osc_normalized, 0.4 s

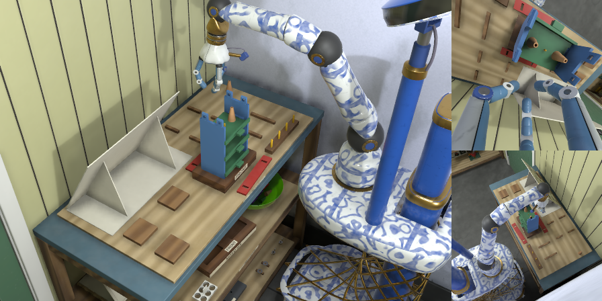R 530 149 311, 3 14 -99, 7 99 14, 30, tips 0 -23 147, 20 12 146, -20 12 147. Base. Camera -275 1302 1290, 41 -63 -67, -84 -55 0

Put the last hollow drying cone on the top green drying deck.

[0.222, -0.441, -0.261, -0.043, -0.042, -0.142, 0.58, 0.000, 0.000, 0.000, 0.000, 0.000, 0.000, 0.000, 0.000, 0.000, 0.000, 0.000, 0.000]
